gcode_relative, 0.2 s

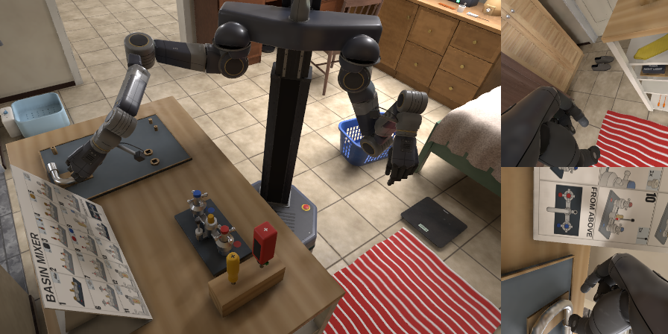R 496 -595 943, -34 -62 -71, 94 -27 -21, 20, tips 15 22 125, 15 71 126, 6 43 74, -10 40 66, -22 39 60. L 346 349 956, 0 0 -100, -100 0 0, 18, tips 15 -24 125, 15 -69 125, 6 -44 74, -10 -40 66, -22 -39 59. Base. Camera 1145 0 1693, -71 -8 -70, -16 99 4

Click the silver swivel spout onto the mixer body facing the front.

T1 G91 G1 X-7.0 Y-33.8 Z-3.6 A-3.2 B-1.8 C-7.0 S20.0
T2 G91 G1 X0.0 Y0.0 Z0.0 A0.0 B0.0 C0.0 S17.5
